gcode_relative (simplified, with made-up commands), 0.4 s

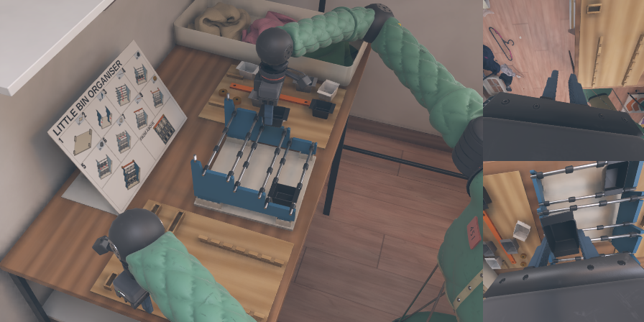R 589 -415 207, 0 0 -100, 25 97 0, 51. L 841 133 226, 0 0 -100, -62 -79 -1, 22. Camera 679 604 1105, -1 -69 -73, -100 2 0

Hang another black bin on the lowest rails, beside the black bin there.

T1 G91 G1 X-37.6 Y68.6 Z-45.4 A0.1 B-0.3 C-3.2 S47.0
T2 G91 G1 X0.0 Y0.1 Z0.0
